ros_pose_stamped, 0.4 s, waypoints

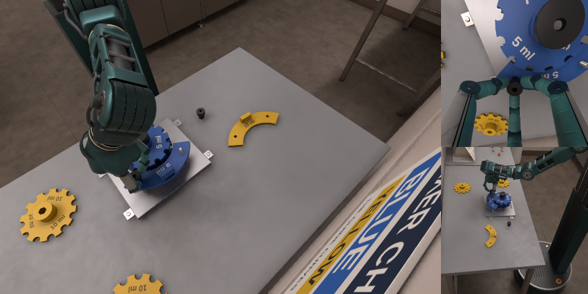R 506 -207 97, 0 -1 -100, 71 70 0, 23, tips 0 -19 152, 17 10 152, -18 10 153. Base. Camera 811 -195 575, -42 32 -85, 65 76 -3
pose: {position: {x: 0.5057, y: -0.2073, z: 0.0974}, orientation: {x: 0.387, y: 0.922, z: -0.003, w: 0.002}}
gripper: {position: 0.0229}
thumb: {thumb_x: 0.0000, thumb_y: -0.0190, thumb_z: 0.1519}
index: {index_x: 0.0172, index_y: 0.0099, index_z: 0.1516}
middle: {middle_x: -0.0177, middle_y: 0.0102, middle_z: 0.1525}
base: {forward: 0.0000, left: 0.0000, turn_left: 0.000}

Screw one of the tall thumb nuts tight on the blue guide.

pose: {position: {x: 0.5060, y: -0.2075, z: 0.0979}, orientation: {x: 0.388, y: 0.922, z: -0.003, w: 0.000}}
gripper: {position: 0.0386}
thumb: {thumb_x: 0.0000, thumb_y: -0.0271, thumb_z: 0.1519}
index: {index_x: 0.0249, index_y: 0.0143, index_z: 0.1518}
middle: {middle_x: -0.0235, middle_y: 0.0134, middle_z: 0.1525}
base: {forward: 0.0001, left: 0.0000, turn_left: 0.000}
